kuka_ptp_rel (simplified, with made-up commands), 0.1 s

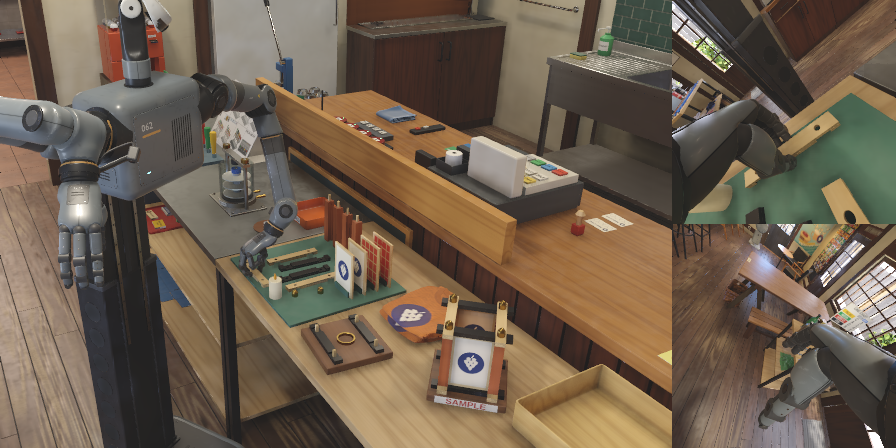R joints 74 133 -68 114 -94 72 -124, 417 -503 554, 0 -1 -100, 64 -77 0, 96, tips 17 -13 122, 29 106 123, 6 107 125, -18 107 121. L joints -14 77 -57 90 -65 45 33, 113 343 27, -1 0 -100, 51 86 -1, 19, tips 16 -28 124, 25 -64 124, 6 -64 125, -13 -41 59. Torso joints 888. Base. Camera 1273 -1203 1149, -44 78 -45, 87 50 2

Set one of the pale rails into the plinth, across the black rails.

L: PTP_REL {A1 -0.51, A2 1.49, A3 0.38, A4 1.74, A5 0.30, A6 -0.23, A7 0.42}
L: GRIP(4.6)
